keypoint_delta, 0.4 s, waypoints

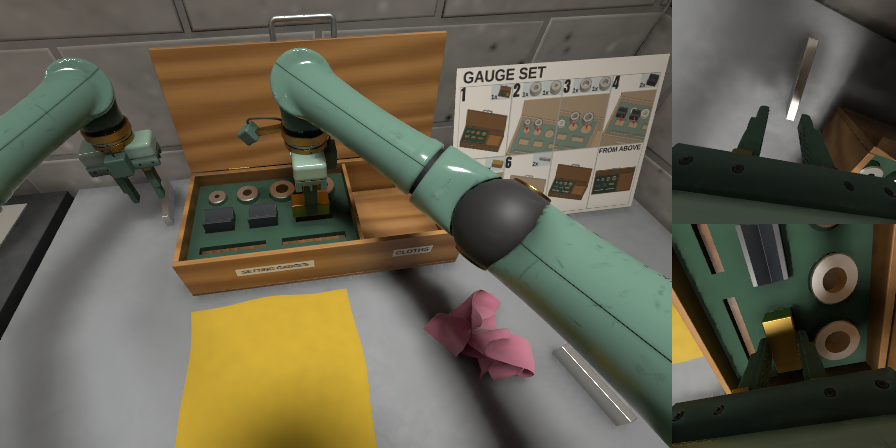R -46 408 399, -1 100 -1, -16 1 99, 30. L -369 441 448, 1 100 -1, 96 0 29, 36. Base. Head 0 50. Camera 520, 0 77 64, 100 0 0

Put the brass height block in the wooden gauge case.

R503509502496500529505500472 L500500500 B500500500
